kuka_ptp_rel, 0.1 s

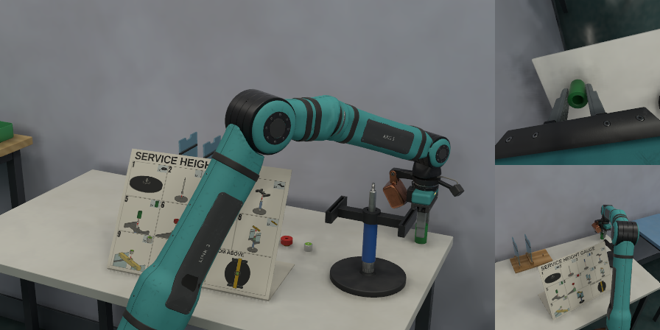R joints 32 29 83 0 68 -120, 782 -458 35, 0 0 -100, -100 3 0, 31. Camera -1015 -723 840, 87 37 -34, 39 -92 0

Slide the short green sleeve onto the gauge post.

PTP_REL {A1 0.01, A2 -0.23, A3 -0.29, A4 0.00, A5 0.52, A6 -0.01}
GRIP(0.0)
